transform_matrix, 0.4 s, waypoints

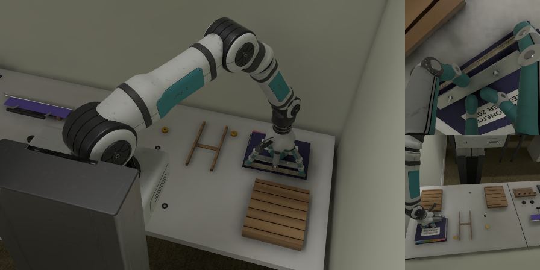R 566 -347 42, 0 -2 -100, 100 0 0, 22, tips 0 -20 133, 89 -29 145, 12 14 133, -12 14 133, -89 -29 145. Base. Camera -487 -351 1135, 70 18 -69, 27 -96 2
matrix: -0.004 1.000 0.001 0.566 1.000 0.004 -0.025 -0.347 -0.025 0.001 -1.000 0.042; gripper: 0.022; thumb: 0.000 -0.020 0.133; index: 0.089 -0.029 0.145; middle: 0.012 0.014 0.133; ring: -0.012 0.014 0.133; little: -0.089 -0.029 0.145
base: 0.000 0.000 0.000

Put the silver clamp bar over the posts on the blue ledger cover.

matrix: -0.004 1.000 0.002 0.566 1.000 0.004 -0.025 -0.347 -0.025 0.002 -1.000 0.036; gripper: 0.021; thumb: 0.000 -0.021 0.133; middle: 0.012 0.014 0.132; ring: -0.013 0.014 0.133
